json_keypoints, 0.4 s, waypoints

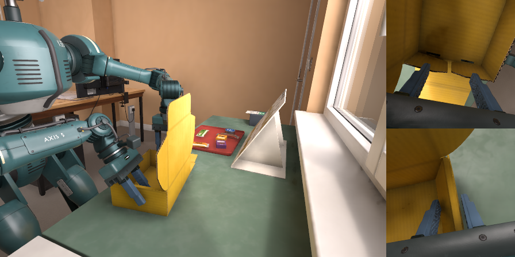R 475 -86 44, 57 5 -82, 6 -100 -2, 36. L 454 139 79, 0 -1 -100, -100 -4 0, 69. Base. Camera 722 -514 380, -26 92 -30, 96 28 3
{"right": {"points": [406.7, -91.8, 142.0, 473.6, -58.0, 44.2, 477.0, -114.0, 43.2]}, "left": {"points": [454.2, 140.0, 198.9, 409.6, 136.6, 78.9, 498.9, 140.5, 78.9]}, "base": [0.0, 0.0, 0.000]}

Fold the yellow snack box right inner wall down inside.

{"right": {"points": [407.6, -91.5, 130.6, 473.8, -58.1, 32.2, 476.8, -114.0, 31.2]}, "left": {"points": [455.3, 141.7, 184.8, 410.9, 139.6, 64.7, 500.3, 143.6, 65.0]}, "base": [0.3, 0.4, 0.000]}
